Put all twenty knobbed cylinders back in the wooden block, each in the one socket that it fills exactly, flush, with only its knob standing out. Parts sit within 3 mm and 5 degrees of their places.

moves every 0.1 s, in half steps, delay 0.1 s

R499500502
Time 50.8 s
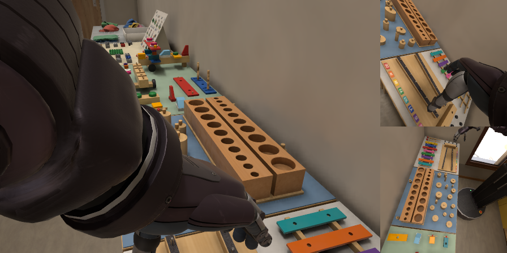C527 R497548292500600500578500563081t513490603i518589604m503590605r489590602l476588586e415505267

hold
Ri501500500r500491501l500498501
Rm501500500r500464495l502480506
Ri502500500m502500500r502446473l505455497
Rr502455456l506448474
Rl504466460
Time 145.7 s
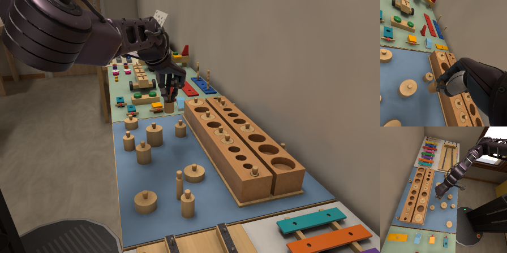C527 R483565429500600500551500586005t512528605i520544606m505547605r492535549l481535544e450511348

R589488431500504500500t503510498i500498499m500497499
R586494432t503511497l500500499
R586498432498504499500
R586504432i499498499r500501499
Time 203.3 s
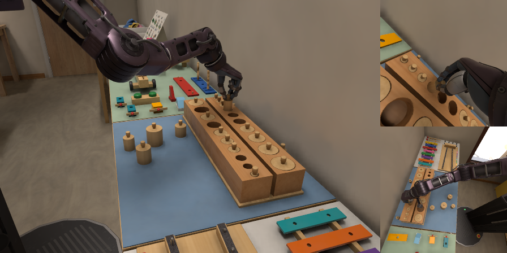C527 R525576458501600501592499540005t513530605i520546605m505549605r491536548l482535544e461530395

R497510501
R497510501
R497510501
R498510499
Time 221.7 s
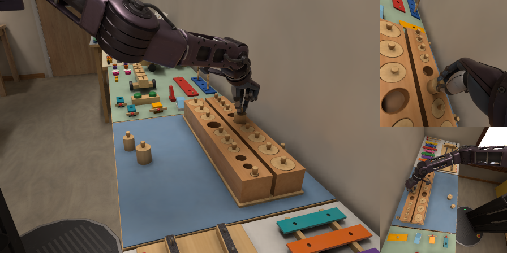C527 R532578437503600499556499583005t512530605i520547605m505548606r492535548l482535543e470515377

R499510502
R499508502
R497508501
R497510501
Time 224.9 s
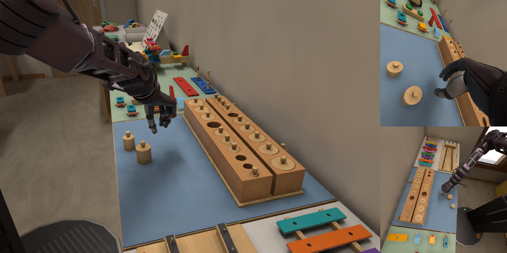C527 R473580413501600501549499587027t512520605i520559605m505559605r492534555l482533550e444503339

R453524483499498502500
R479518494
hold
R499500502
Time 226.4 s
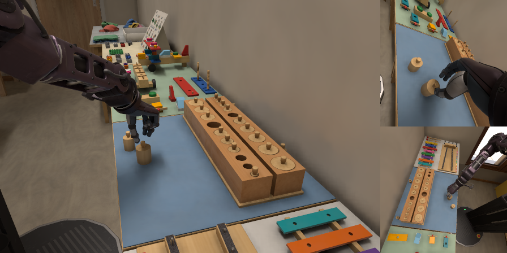C527 R465584410500600500548500588026t512520605i520559605m505559605r492534556l482533550e435505336

R502532505t500506500i500495500m500494500
R501522503t500506500i500493500m500494500
Rt500506500i500493500m500494500
Rt500506500i500494500m500494500
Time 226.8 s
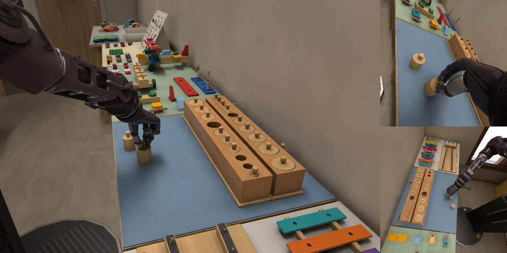C527 R465590410500600500548500588012t513527605i520552606m505552606r492534556l482533550e434509338

R499500502t500506499i500493499m500494499
Rt500501499i500498499m500494499
Rt501506498i499496499m500498499
Rt501512496i499495498m500497498r500500498l501500498
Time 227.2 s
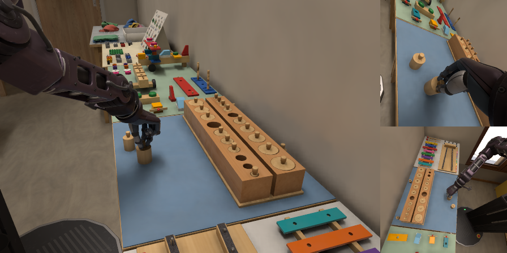C527 R465590410500600500548500588006t512529605i520549606m506547606r492534556l482533550e434509338

hold
Rt501510497m500498498r500500497
Rl500500498
Rm499497498r500500498l500500498
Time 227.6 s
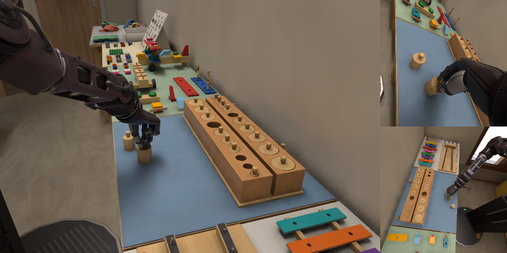C527 R465590410500600500548500588005t512531605i520549606m506548605r492533553l483533548e434509338

Rr500500498
Rr500500498l500500498
R501496503i499494498r500500498
R503482504m500497499r500500498l500501498
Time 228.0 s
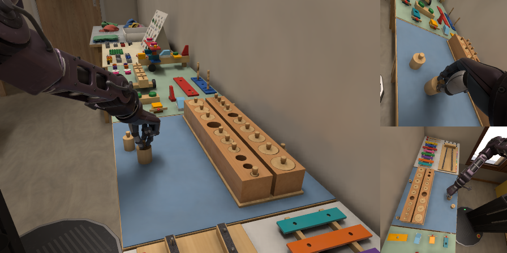C527 R465590410500600500548500588005t512531605i521549606m505548604r492533551l482533546e434509338

R510466507t502510497r500501498
R534452517500502500500i498493498
R560448528500504500500l500501499
R579448538500504500500r499501499l500501499
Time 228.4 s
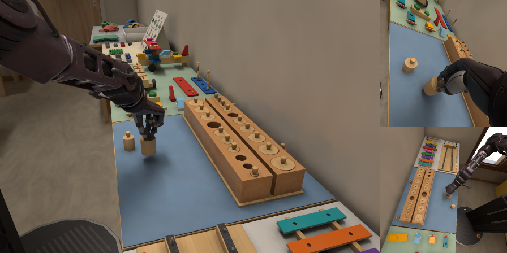C527 R470583412500600500549500587004t512532604i521549606m505547605r492534549l482534544e438506337

R589454541500504500500
R593458543500504500500t502510497i498492497l500501499
R593462543500506500500m500497499r500501499
R593464543498506499500
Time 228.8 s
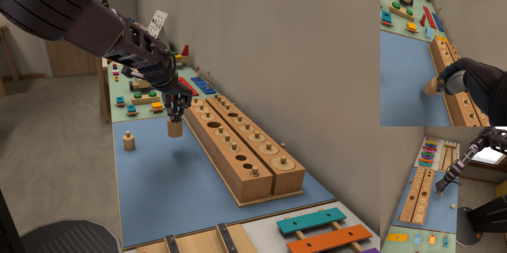C527 R488574420500600500552500586004t512532605i521549606m505547605r491535548l482535543e453500344

R593468543r500501499
R591478542501504498500
R581488539501506498500
R554504530
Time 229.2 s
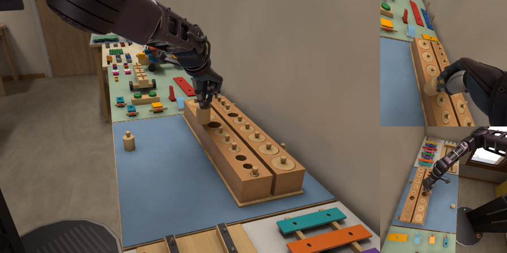C527 R507569428500600500555500584004t512531605i521549606m505547605r491536547l482536543e464500353

R529516517
R512514508
hold
hold
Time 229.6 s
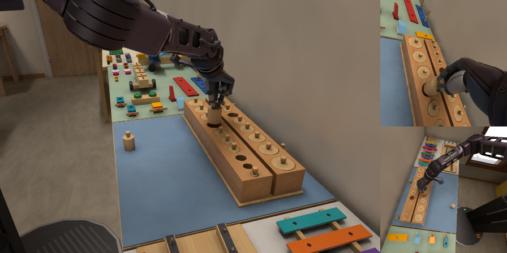C527 R513571432500600500556500583004t512531605i521549606m505547605r491536547l482536543e465506359

hold
hold
Rt503511496i498491496
hold
R496498498
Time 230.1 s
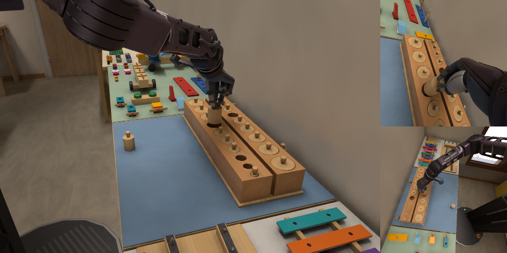C527 R513571432500600500556500583004t512531605i521548606m505547605r491536547l482536543e465506359

hold
hold
hold
R497500501503500499500
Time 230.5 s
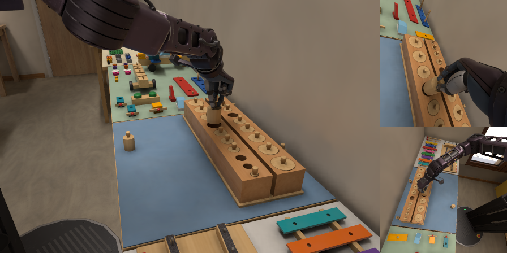C527 R513571431500600500556500583004t512531604i521548605m505547605r491536547l482536543e465506359

R498504499505500498500
R497508496506500496500
R496510498
R497512501
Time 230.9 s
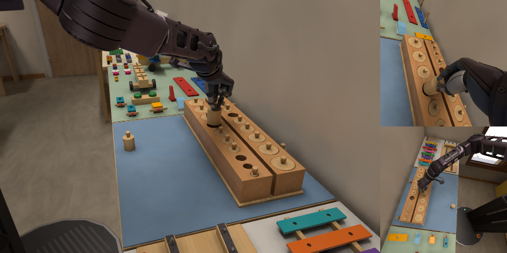C527 R513572431502600503556496583004t512531604i521548605m505547605r491536547l482536543e464506358

R499512502
R499510502
R497508501
R497510501i497492497m500498499
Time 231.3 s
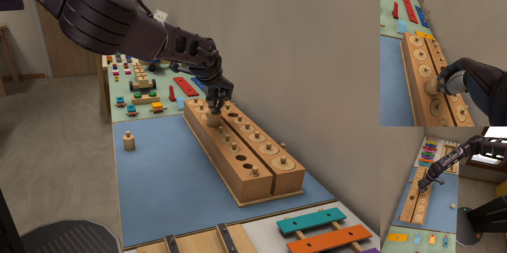C527 R513574431502600503556496583004t512531604i521548605m505547605r491536547l482536543e464508359

R497510501
R499510502
R499510502
R499510502
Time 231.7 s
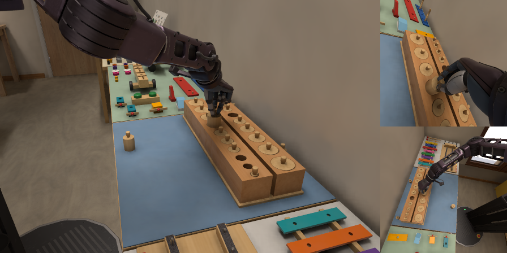C527 R513577431502600503556496583004t513531604i520549606m505547605r491536547l482536543e463509359

R497510501
R497510501
R497510501
R499510502
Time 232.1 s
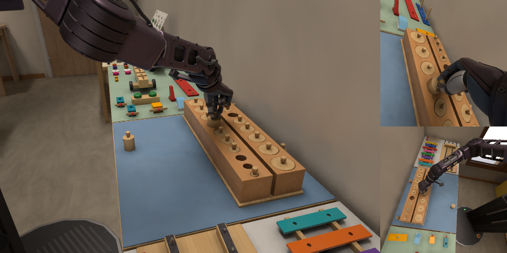C527 R513579431502600503556496583004t513532604i520549606m505547605r491536547l482536543e463511360

R499510502
R499510502
R497510501
R497510501
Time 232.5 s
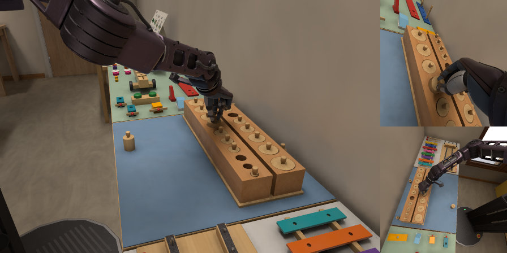C527 R513581431502600503556496583004t513532604i520549606m505547605r491536547l482536543e463512361

R497510501
R499508502
R499510502
R497508501
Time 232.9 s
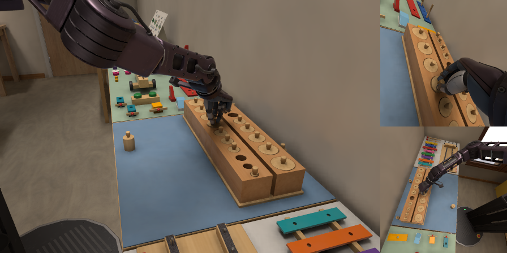C527 R513583431502600503556496583004t513532604i520549606m505547605r491536547l482536543e462513362

hold
hold
R499500502500498500500t501505499i499495499m500499500
R499498502t500499500i500499500m500499500
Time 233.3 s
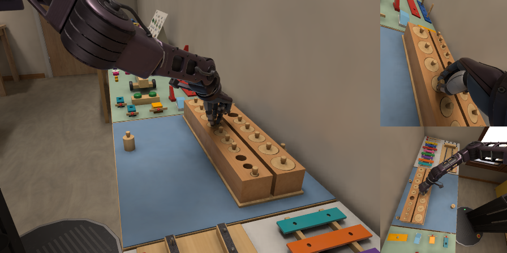C527 R513584431502600503556496583004t513532604i520549606m505547605r491536547l482536543e462514362

Rt500498500i500502500m500502500
R497492501t500496500i500504500m500504500
R497476501498498499500t500490499i500510499m500512500r500500501l500500501
R491458500t500490500i500510499m500512500r500497503l500498504
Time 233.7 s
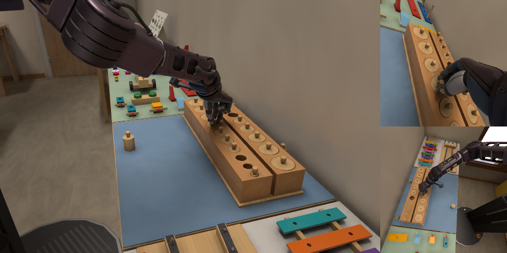C527 R513583431502600503555496584010t512528605i520552606m505550605r491536547l482536543e462513362

R463458497500492500500t500493500i500506499m500507500r500498505l500499503
R430470496499486502500i500501500l501498504
R403488493499478502500l500500502
R387502492497476501500r500500502
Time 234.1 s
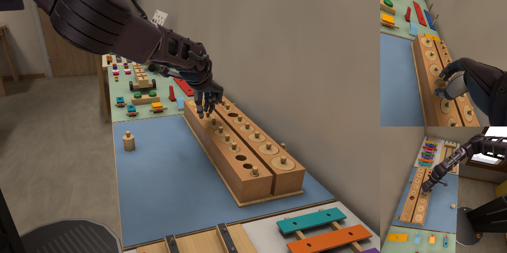C527 R504576430502600502549497587027t512520605i520559605m505559605r492534552l482534547e462507356

R380512493497474501500l500500501
R380516493499474502500r500500502l500500501
R380518493499474502500r500500502
R381520491497474501500l501500501
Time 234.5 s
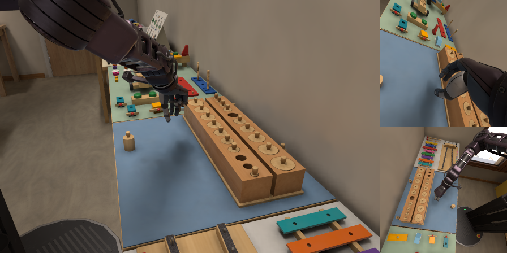C527 R480579428501600502532498595026t512520605i520559605m505559605r492534554l481534548e457504349

R385522493497474501500
R391522494499476502500r500500501
R417522496499480502500l500499501
R445520497499488502500
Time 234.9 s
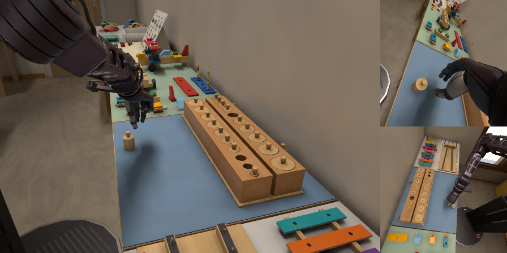C527 R457583426501600501515499599026t512520605i520559605m505559605r492534555l482534549e450507345

R473512500499494502500
hold
hold
hold
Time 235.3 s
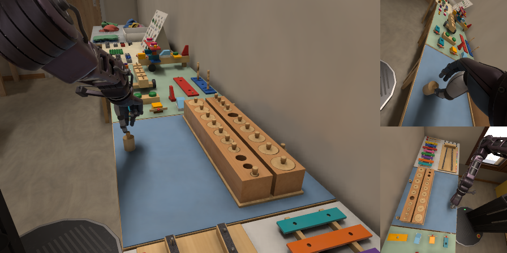C527 R452585426500600500511500599026t512520605i520559605m505559605r492533556l482533550e447509344

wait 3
R501502503
hold
hold
R499500502
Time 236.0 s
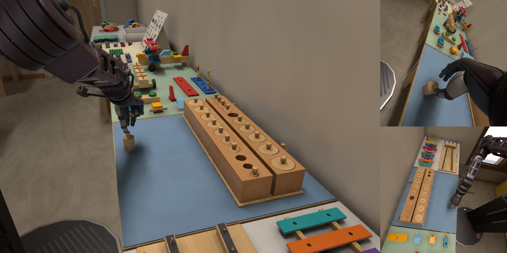C527 R452585426500600500511500599026t512520605i520559605m505559605r492533556l482533550e447509345

hold
R499502502t500505500i500495500m500496500
R499516502
R497528501t500505500i500495500m500496500
R497528501t500505500i500495500m500496500
R499520502t500505500i500495500m500496500
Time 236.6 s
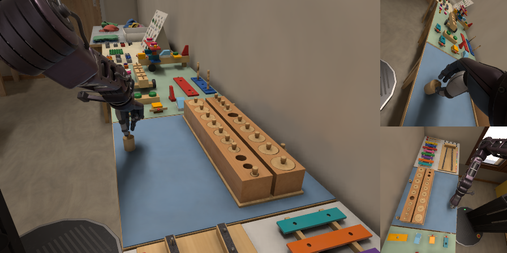C527 R452589426500600500511500599017t512525605i520554605m505555605r492533556l482533550e446511345

R499510502t500505500i500495500m501496500
R499504502t500505500i500495500m501496500
Rt500505500i500494500m500496500
Rt500500499i500499500m500496501
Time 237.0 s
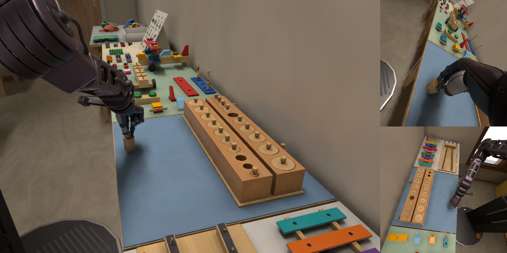C527 R452591426500600500511500599008t512529605i520549606m506550605r492534556l482533550e446513346

Rt500503499i499498499m499500500
Rt501508498i499496499m500498499r500500499
Rt501511497i499495498m500498498r500500497l501500498
Rt501509497m500497498
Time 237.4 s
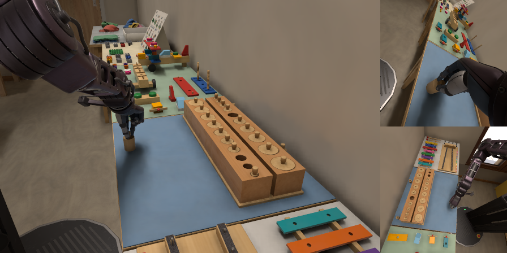C527 R452591426500600500511500599006t512530605i520548606m505549605r492533555l482533550e446513346

Rt501509497i498494498m500496498
Rr500500498l501500498
R501496503r500500498
R511484505500502500500
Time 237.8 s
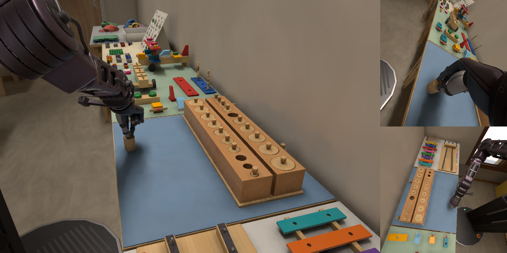C527 R452591426500600500511500599005t512531604i520547606m505549605r492533552l483533547e446513346

R525470508500504500500i499494498r500500498l500500498
R554460518500510500500r500500498e525484504
R581454526498516499500e536484514
R596454531500520500500r500501498l500501499
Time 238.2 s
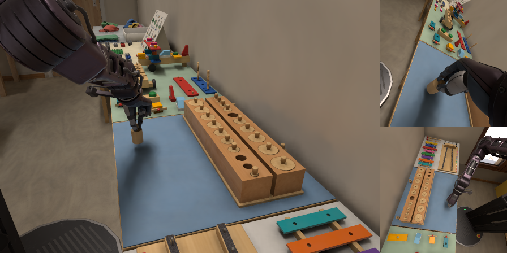C527 R460585428500600500516500599005t512531604i520547606m505549605r492533550l482533545e449510346

R603454532500520500500l500501499
R604454533500520500500
R603454532501520498500
R605454531501522498500
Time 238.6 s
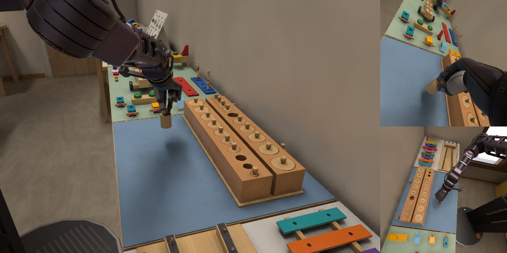C527 R481575434499600500530500595005t512531604i520547606m505549605r492534549l482534544e458507351

R605456531498522499500
R604458533498520499500
R606462534501520498500
R606470534501522498500
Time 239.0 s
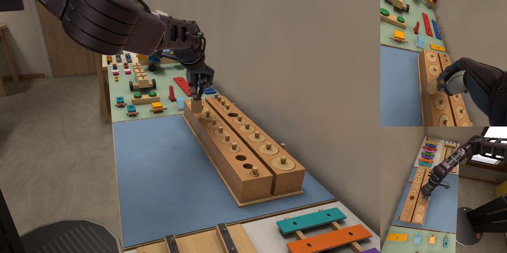C527 R503567440500600500543500590005t512531604i520547606m505549605r492534548l482534544e464508360

R607480532500522500500
R597504529498520499500t502509498r500501499l500501499
R581528526499516497500
R552542517499512497500
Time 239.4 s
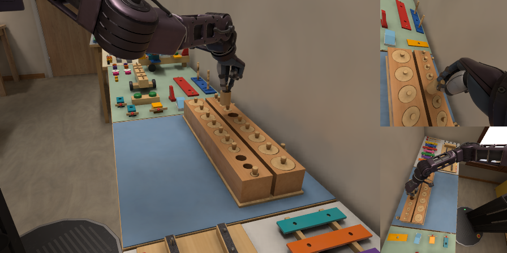C527 R524565447499600500556501583005t512531605i520547606m505549605r492535548l482534544e470513374

R523542507
R504528500
hold
hold
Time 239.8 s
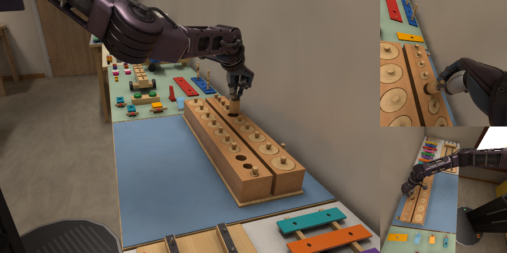C527 R529572448500600500559500581005t512531605i520547606m505549605r492535548l482535543e470517382

R497500501
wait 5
R496496500
hold
hold
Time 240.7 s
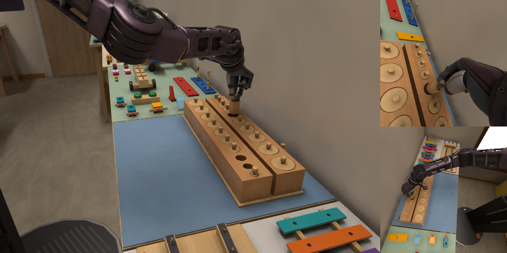C527 R529572448500600500559500581005t512531605i520547606m505549605r492535548l482535543e470517382

hold
R497500501502500501500
R497504501504500506500
R497508501
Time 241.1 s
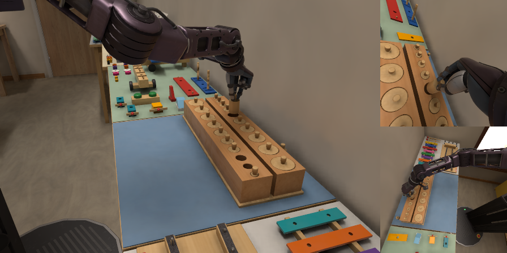C527 R529572448499600500559500581005t512531605i520547606m505549605r492535548l482535543e470517382

R497510501
R497510501
R498510499
R498510499500500500500
